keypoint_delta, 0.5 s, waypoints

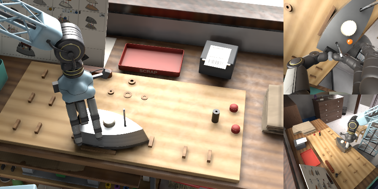R -200 993 910, 2 100 -1, 31 -2 -95, 11, tips 0 -19 155, 30 95 176, 0 15 157, -30 94 176. Base. Camera 1088, -1 71 71, 100 2 0

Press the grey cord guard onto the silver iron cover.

R500495500503500489496500510t500520490i500500500m500469482r500500500 B500500500
